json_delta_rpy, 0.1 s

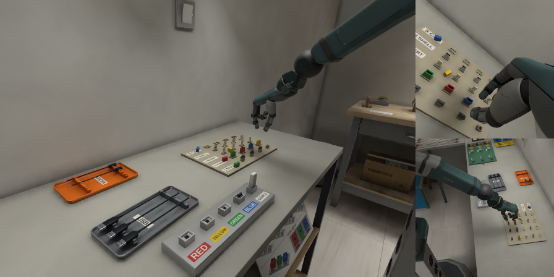R 11 -573 104, 0 0 -100, -11 -99 0, 9, tips 15 30 124, 15 64 125, 6 44 74. Base. Camera 703 -229 328, -72 -60 -35, -65 76 5

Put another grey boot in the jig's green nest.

{"arm": {"position": {"x": -1.1, "y": 0.1, "z": -5.5}}}
